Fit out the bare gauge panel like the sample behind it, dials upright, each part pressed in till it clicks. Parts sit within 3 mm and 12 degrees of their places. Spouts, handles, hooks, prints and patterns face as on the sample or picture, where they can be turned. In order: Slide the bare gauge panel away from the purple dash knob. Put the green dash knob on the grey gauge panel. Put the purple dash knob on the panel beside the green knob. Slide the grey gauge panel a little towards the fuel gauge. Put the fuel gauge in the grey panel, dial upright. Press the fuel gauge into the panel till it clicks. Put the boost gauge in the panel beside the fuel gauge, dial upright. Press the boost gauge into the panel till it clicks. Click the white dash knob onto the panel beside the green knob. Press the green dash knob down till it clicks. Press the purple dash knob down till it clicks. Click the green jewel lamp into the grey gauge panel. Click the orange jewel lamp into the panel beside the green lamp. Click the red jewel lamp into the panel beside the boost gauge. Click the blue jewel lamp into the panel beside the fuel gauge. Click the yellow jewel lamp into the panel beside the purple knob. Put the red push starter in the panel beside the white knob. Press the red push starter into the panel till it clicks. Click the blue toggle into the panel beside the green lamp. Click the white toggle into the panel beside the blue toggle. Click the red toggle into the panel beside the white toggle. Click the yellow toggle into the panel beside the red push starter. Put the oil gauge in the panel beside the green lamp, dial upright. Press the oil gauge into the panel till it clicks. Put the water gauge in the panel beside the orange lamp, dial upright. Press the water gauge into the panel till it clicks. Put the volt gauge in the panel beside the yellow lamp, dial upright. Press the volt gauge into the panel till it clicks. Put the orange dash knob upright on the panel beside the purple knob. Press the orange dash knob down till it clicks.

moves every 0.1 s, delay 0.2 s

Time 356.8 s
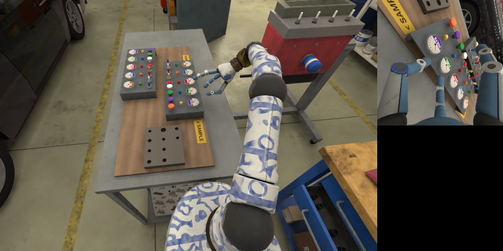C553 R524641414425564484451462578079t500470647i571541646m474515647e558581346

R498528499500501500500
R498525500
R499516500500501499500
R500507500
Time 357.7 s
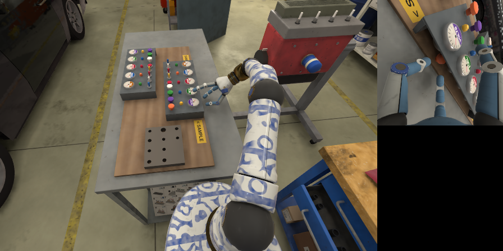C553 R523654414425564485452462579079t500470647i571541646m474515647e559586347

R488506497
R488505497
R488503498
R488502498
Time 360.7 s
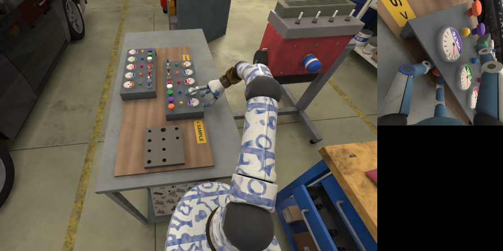C553 R514657412425565485451462579070t500480648i571541646m477513649e556583347

R507496502
R516494503
R523494504t500504498
R525492504t500499501
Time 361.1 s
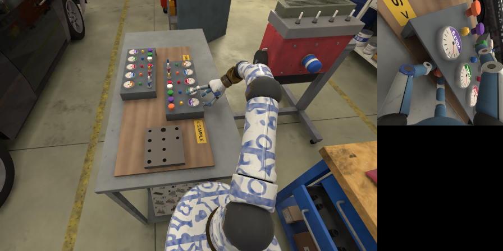C553 R517656413425565485451462579068t500485645i571541646m476516649e557584347

R518484503t500495502
R509477501t500493503
R503473500t500492502m503498499
R502471500t500494502
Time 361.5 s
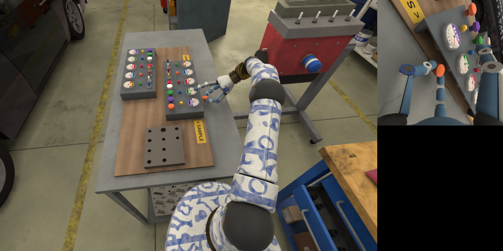C553 R525649414425565485452462579070t500480647i571541646m477514649e560585347

R501471500t500498501m502499500
R500471500t500503499
R499473499t500505498
R499483500t500505498
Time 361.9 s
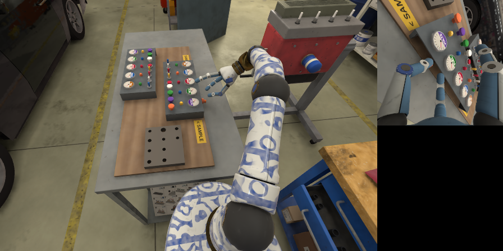C553 R525635414425565485452462579070t500477648i571541646m480513649e560579345

R500494500
R500500500
hold
Rt500496500m497501499
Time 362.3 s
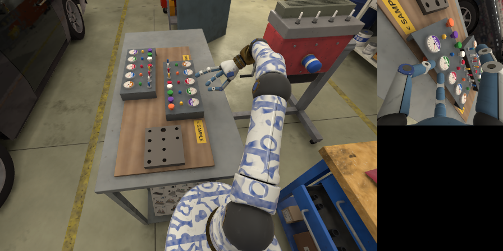C553 R525633414425564485452462579068t500481646i571541646m480513649e559578344

Rt500495499
Rt500495500m497501499
Rt500493500m497501499
Rt500493501m497501499
Rm497502499
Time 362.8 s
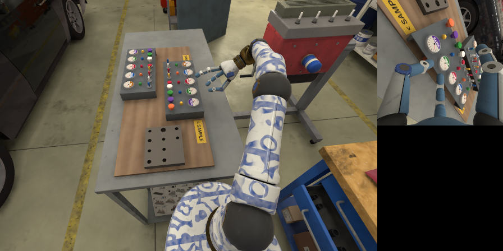C553 R525633414425564485452462579073t500476646i571541646m477514648e559578344

hold
hold
Rm499500500
hold
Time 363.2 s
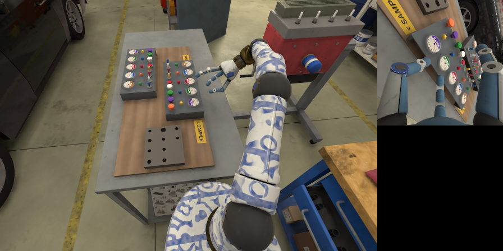C553 R525633414425564485452462579079t500470647i571541646m474515647e559578344

hold
R499512500
R498526500
R498534500
R498535500
R496534499
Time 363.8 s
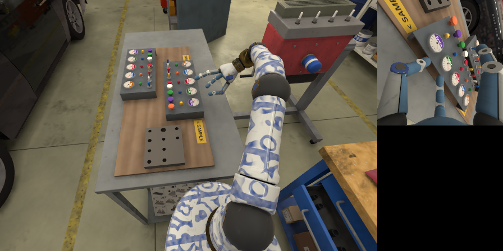C553 R525642414425564485452462579079t500470647i571541646m474515647e560581346

R495530499
R496518499
R498507500
hold
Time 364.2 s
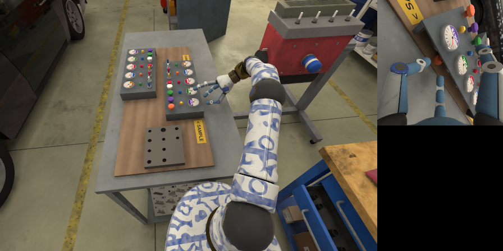C553 R523654414425564485451462579079t500469647i571541646m474515647e560586347

hold
hold
hold
hold
Rt500506500m504498500
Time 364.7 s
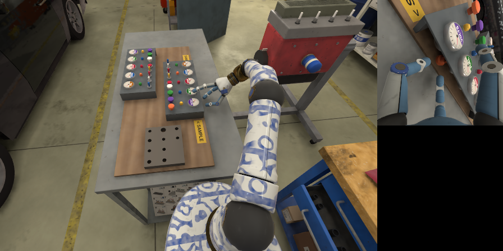C553 R523655414425565485451462579079t500470647i571541646m474515647e560586347

hold
Rt500506500
Rt500504500m504498500
Rt500502500
hold
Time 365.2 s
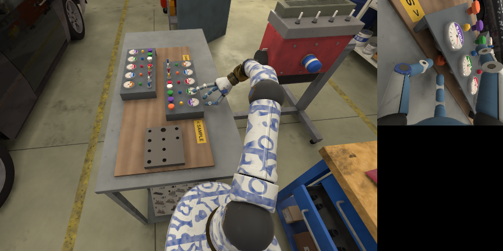C553 R523655414425565485451462579071t500477647i571541646m478513647e560586347

hold
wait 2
R498502499499502507500
R495503499498504514500
R494504500498504516500
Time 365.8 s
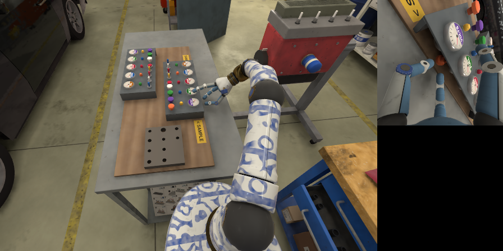C553 R523655414424564485452461579070t500477647i571541646m480512647e561587347

R494503500498504515500
R496502500499503511500
hold
R499500500500500502500
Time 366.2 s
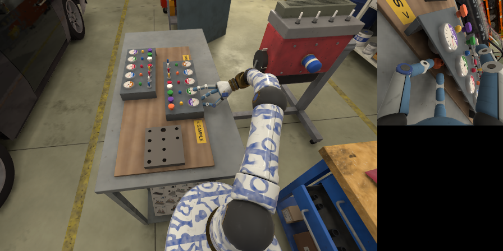C553 R520656414411545488466455583070t500477647i571541646m480512647e566594347

hold
hold
hold
R497500499
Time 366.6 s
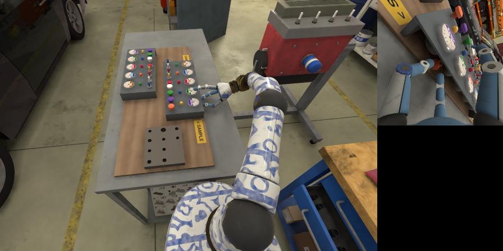C553 R519656414410542488468454583070t500477647i571541646m480512647e566595348

R493501499
R492501499
R492501499
R492500499
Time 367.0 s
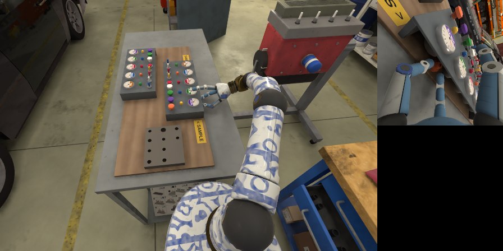C553 R517656413410542488468454583070t500477647i571541646m480512647e565595348

R493500499
R495500499
hold
Rm501500500
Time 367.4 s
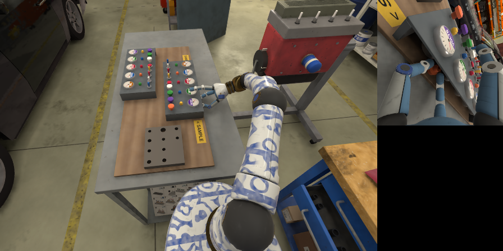C553 R515656413410542488468454583070t500477646i571541646m480511647e564593348

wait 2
Rt500499501
R497500500
Rm501501501
R497500499t500499501m500501500
hold
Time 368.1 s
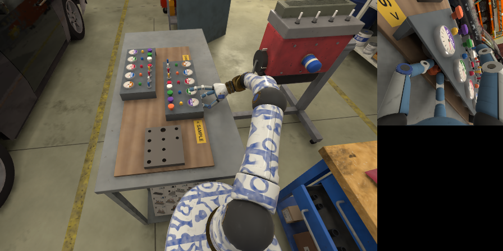C553 R515656413410543488467454583069t500477647i571541646m481511647e564594348

Rm499501500
Rm503498500
Rt500504500
hold
Rm503498500
Rt500502501m503498500
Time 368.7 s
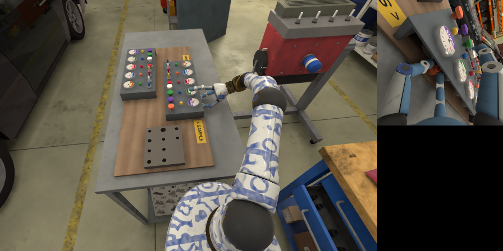C553 R515656413410543488467454583065t500480647i571541646m483510647e564593348

hold
Rt500501501m503498500
Rm503498500
hold
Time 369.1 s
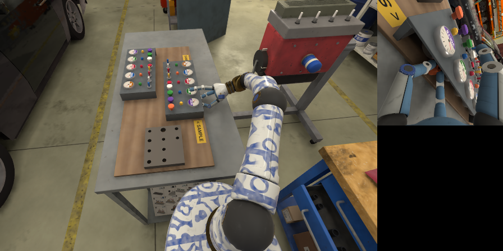C553 R515656413410543488468454583062t500482647i571541646m486508647e564593348

hold
Rm503498499
Rm504497498
Rm504497498
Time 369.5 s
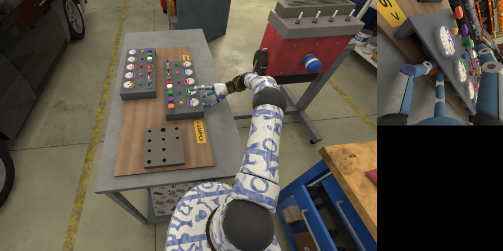C553 R515656413410543488468454583061t500482647i571541646m488507647e564593348

Rm504497498
Rm503497498
Rm501498499
Rm499499500
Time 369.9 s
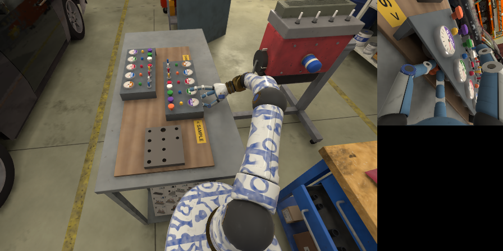C553 R515656413410543488468454583059t500482647i571541646m490506646e564593348

Rm496500501
Rm495501502
Rm494502502
hold
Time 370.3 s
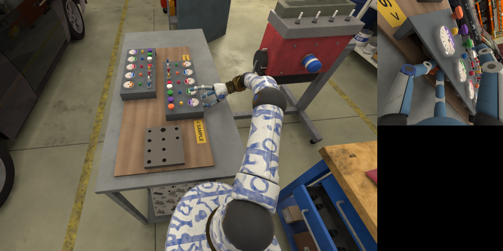C553 R515656413410543488468454583060t500482647i571541646m489506646e564593348

Rm501501500
Rm503500499
hold
R497500500
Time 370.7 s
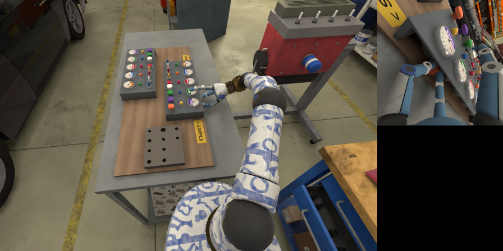C553 R515656413410543488468454583062t500482647i571541646m485508648e564593348

R498500500
R499500500t500501500
R500499500t500502500
hold
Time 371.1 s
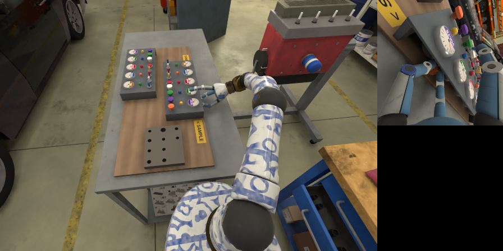C553 R515656413410542488468454583061t500482647i571541646m487508647e564594348

R500500500t500502500m502499499
Rt500502500m503498499
R501500500t500503500m504497499
Rm504496499
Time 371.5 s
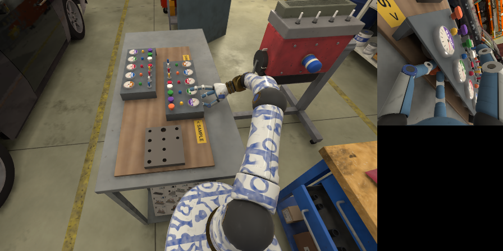C553 R515656413410542488468454583060t500484648i571541646m487508647e565594348

hold
Rt500503500m503495498
R501500500m501495498
Rm500496498
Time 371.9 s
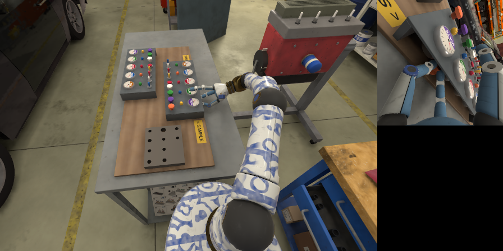C553 R515656413410542488468454583058t500484648i571541646m489507647e565594348

hold
hold
R502499500
R505499500
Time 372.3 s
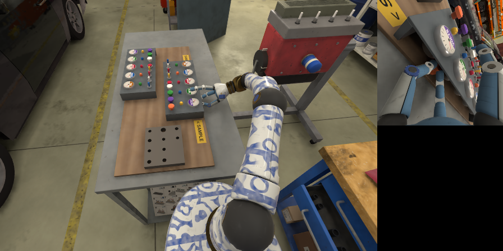C553 R516656413410542488468454583059t500485649i571541646m487506647e565594348

R506500500
R505500501
R505499501
R505499500
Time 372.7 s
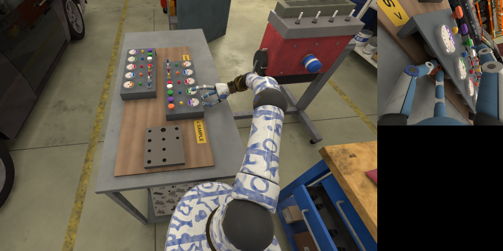C553 R518656413410542488468454583059t500485649i571541646m487506647e565595348

R503500500
hold
hold
hold
